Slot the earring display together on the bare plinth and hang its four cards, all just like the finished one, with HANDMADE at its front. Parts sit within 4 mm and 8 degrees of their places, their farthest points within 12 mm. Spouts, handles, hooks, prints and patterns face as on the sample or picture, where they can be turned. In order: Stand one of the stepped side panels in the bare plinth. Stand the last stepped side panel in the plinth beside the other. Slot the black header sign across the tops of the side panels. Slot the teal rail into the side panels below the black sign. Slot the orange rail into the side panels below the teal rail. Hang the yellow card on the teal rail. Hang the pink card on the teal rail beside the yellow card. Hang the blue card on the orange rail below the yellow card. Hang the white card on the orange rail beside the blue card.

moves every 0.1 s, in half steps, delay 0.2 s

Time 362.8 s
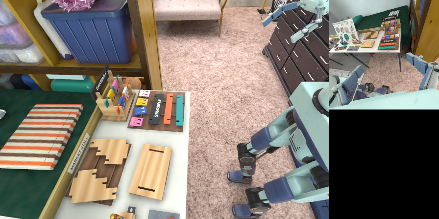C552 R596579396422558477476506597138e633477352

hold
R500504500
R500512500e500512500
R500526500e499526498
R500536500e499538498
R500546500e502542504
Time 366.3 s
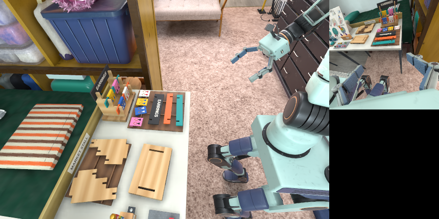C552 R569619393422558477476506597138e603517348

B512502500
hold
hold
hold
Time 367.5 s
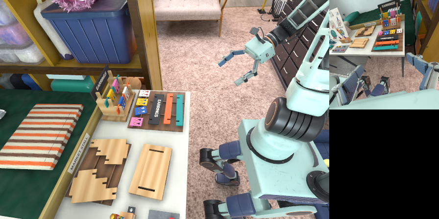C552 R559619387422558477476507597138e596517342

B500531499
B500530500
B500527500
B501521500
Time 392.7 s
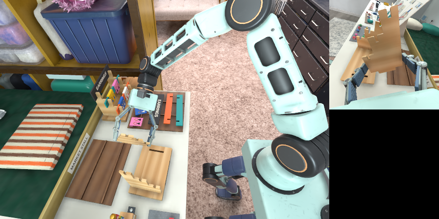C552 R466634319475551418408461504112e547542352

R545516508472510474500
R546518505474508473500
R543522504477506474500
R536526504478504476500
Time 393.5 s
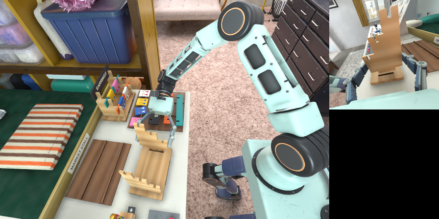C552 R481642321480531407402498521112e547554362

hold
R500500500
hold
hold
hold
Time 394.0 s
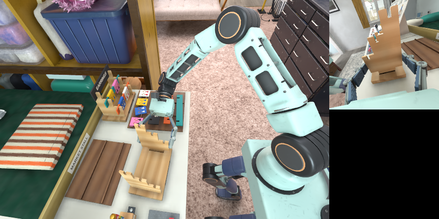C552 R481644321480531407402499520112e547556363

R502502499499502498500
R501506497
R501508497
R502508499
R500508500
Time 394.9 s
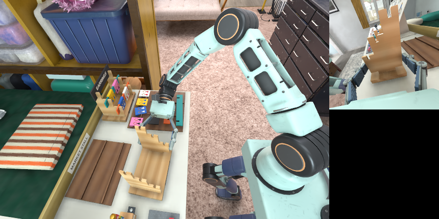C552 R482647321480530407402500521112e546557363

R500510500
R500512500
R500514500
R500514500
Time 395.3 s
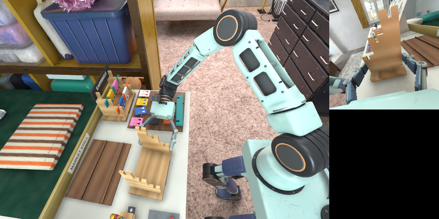C552 R482648321480530407402499521112e546558364

R500514500
R500512500
R500510500502502499500
hold
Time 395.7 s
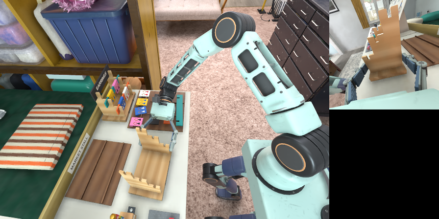C552 R482650321480530407402500521112e545560364

hold
R500506500
R500504500
R500502500
R500500500502500499514
hold
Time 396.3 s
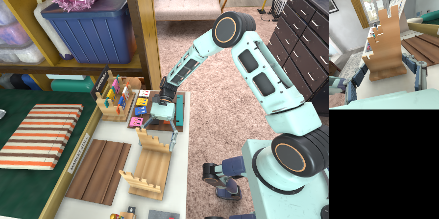C552 R482650321480530407402500521112e545559364

hold
hold
R500498500
R501496506
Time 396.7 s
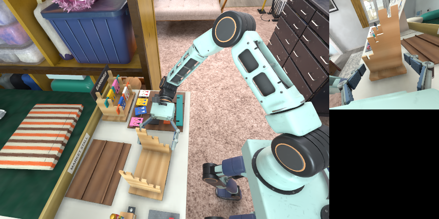C552 R482650321480531407402500521126e545559364

R502492512
R504490520
R505488522
R506486524
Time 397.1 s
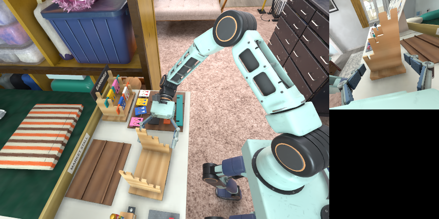C552 R482648324480531407402500521126e546558364

R505486522
R504488520
R504490516
hold
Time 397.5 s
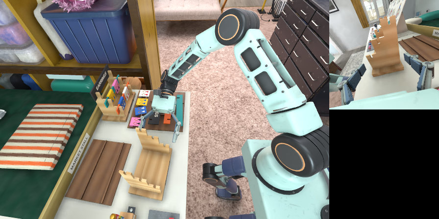C552 R483645329480531407402500521126e547557364

hold
R500500500
hold
R500498500
R494480494504500500500
R489458488511500499500
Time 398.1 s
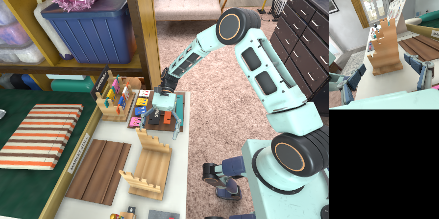C552 R483644330480531407402500521126e548557364

R480438475519498497500
R472428465522498495500e506420435
R463424452525498496500e506420426
R460432446525498496500
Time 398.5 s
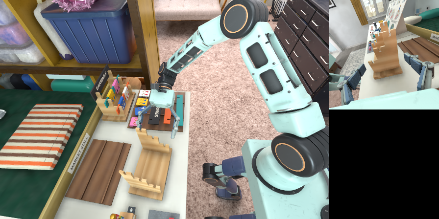C552 R479632325481543412402500520126e549543354

R455438438525496496500
R454444431525496496500
R453450430525498496500
R454456427525498496500
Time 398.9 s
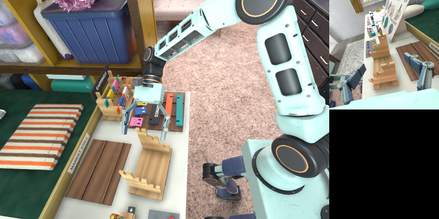C552 R471620313485558420402499518126e548529336

R456462422525496496500
R456468417525496496500
R458476418523498497500
R460482412523498497500
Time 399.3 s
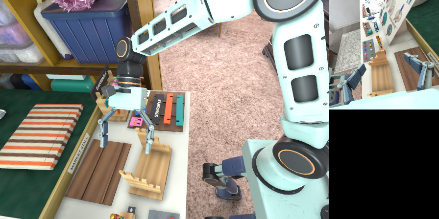C552 R460610294490574434401500515126e546523322

R464492411525498496500
R469498412525498496500
R477504426519498497500
R484506445513498500500
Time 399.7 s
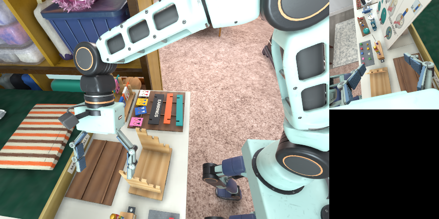C552 R453607278493584447401501514126e541522311

R492504472507500501500
R498500492
hold
hold
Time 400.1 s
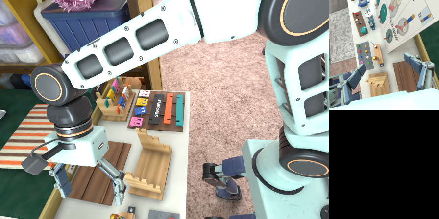C552 R450608268495589455401501513126e539523307

hold
B500498500
B499496500
B499493500
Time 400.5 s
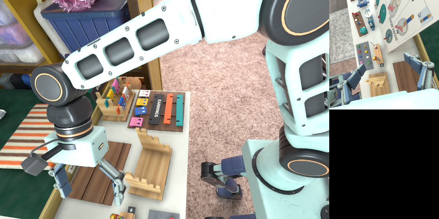C552 R450608268494589455401500513126e539523307

B498490500
B498486500
B497484500
B497481499
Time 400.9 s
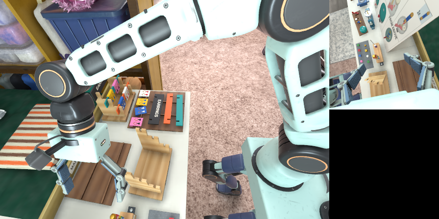C552 R451608271494589455401500513126e540523311

B496479499
B496476500
B496474500
B495472499
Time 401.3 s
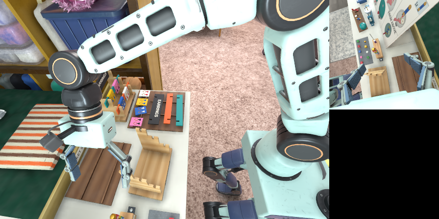C552 R454608281494589454401500513126e542523320

B495470499
B494468500
B494466500
B494465499
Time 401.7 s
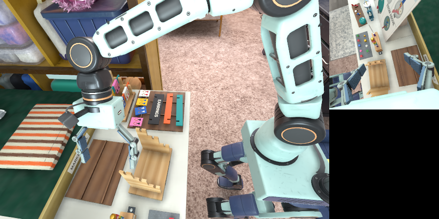C552 R457608295494589454401500513126e546523333

B494464499
B494463500
B494462500
B493461499
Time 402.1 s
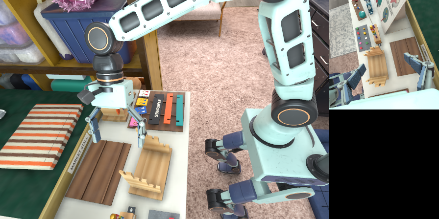C552 R460608308494589454401500513126e550523349

B493461499
B493460499
B494461499
B494462499
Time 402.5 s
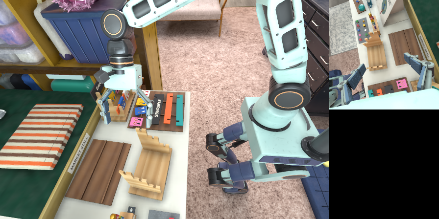C552 R465608325494589454401500514126e554523366

B493462500
B493462500
B494464499
B494465499
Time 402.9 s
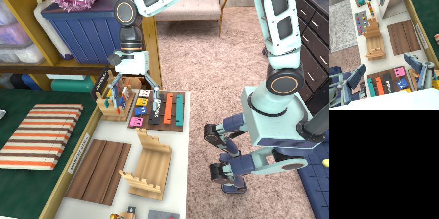C552 R469608342494589454401500514126e559523383

B494466500
B494468500
B495469499
B496472499
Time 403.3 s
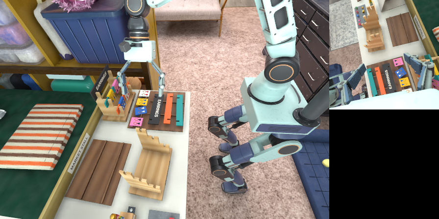C552 R474608359494589454401500514126e563523397

B496474500
B496476500
B496478500
B496481499
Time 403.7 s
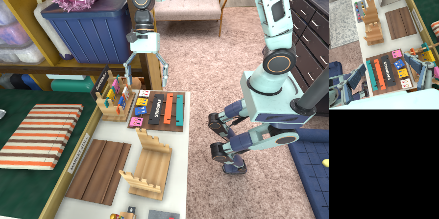C552 R477608371494589454401500514126e566523409

B497484499
B498486500
B498489500
B499492500
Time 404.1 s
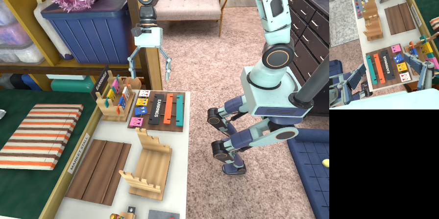C552 R479608378494589454401500514126e568523416

B499496500
hold
hold
hold
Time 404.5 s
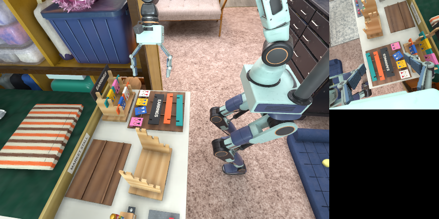C552 R479608381494589454401500514126e568523418

hold
hold
R499524498500500500460
R498550496500500500460
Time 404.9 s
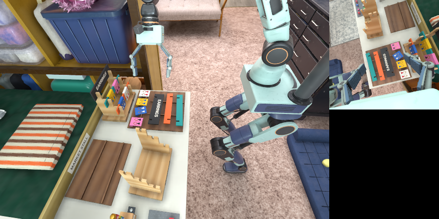C552 R479609380493589455401500514126e568523418

R499576494500500500460
R499592494500498500460
R500602496500498500460
R498600496500500500469
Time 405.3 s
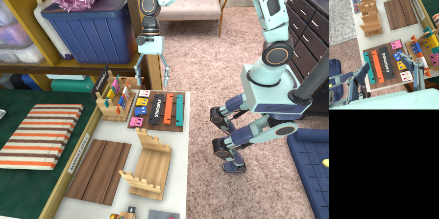C552 R479626379494589454401501513082e563526420

R500592496
R499580498
R500558500
R502536499
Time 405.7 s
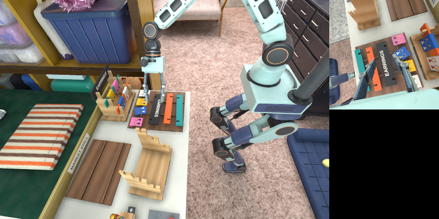C552 R479643378495589454401501513059e555533422

R500516500
hold
hold
hold
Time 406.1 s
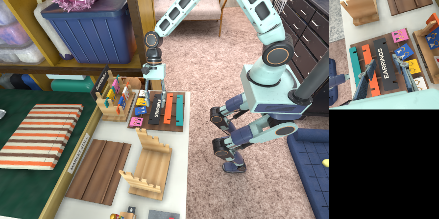C552 R479649378494589454401501513059e553535423

R500498500502498499500
hold
R499500498500500500500
hold
R500502500
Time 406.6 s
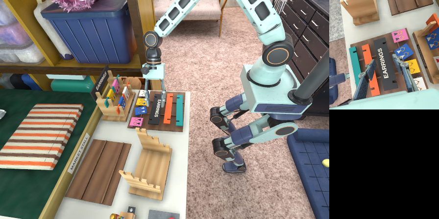C552 R479648378495589455401501513059e553535422

R503512501
R503522501501498502500e493510508
R501524502e491512509
R501522502e489510506
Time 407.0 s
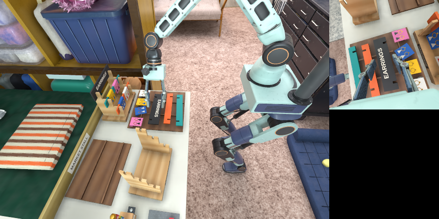C552 R479651378495589455401500512059e552536423

R500516500e490508503
R500512500e494506501
Re497502499
hold
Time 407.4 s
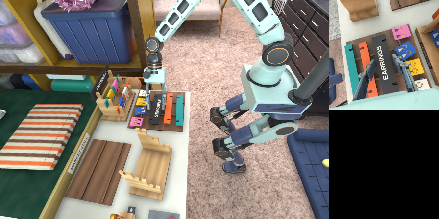C552 R479655379495589455401500512059e550537424

hold
R500500500502500499481
hold
hold
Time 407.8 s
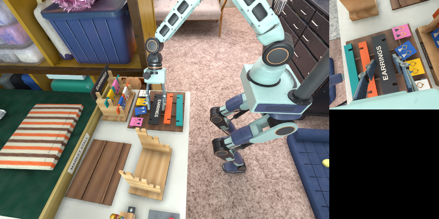C552 R479655379495589455401500512059e550537424

R500500500
hold
hold
R500498500
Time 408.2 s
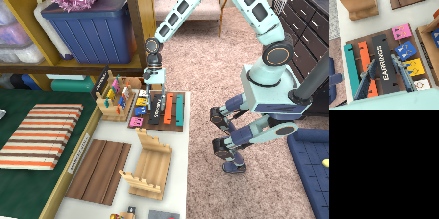C552 R479655378495589456401500512050e550537423

R500490500
R500480500
R500476500
R500476500
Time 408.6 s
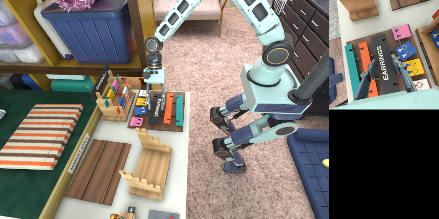C552 R479653378495589456401500512050e551536423

R500482500
R500488500
hold
hold
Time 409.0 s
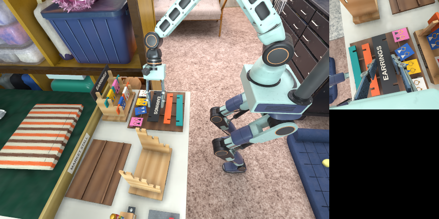C552 R479649378495589456401500512050e553534422

hold
R499492498503496505500
R499482494507490512500
R500474487510482519500
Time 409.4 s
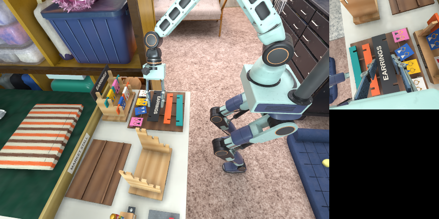C552 R479647378493590457401497510050e554534422

R500470484513478525500
R500466482516478526500
R500466479518478525500
R500468479517476523500
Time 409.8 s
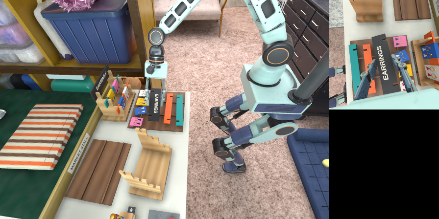C552 R479642375484592463402481495050e560528418

R500468479518476522500
R498468479518478522500
R498470476520478521500
R498470479520478521500
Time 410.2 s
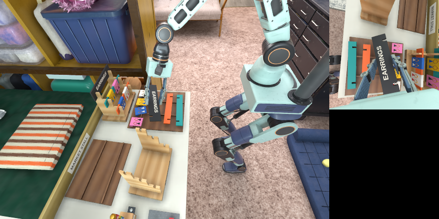C552 R479634370473593473410466472050e568522411

R499468478522476520500
R499470478522478520500
R498470476524478519500
R498470476525478516500
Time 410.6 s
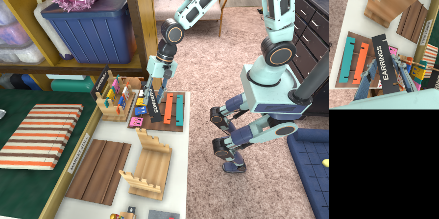C552 R479628366464591482421459454050e574518404

R498470476525478516500
R498472476525478516500
R500472475526478515500
R499472473528480514500
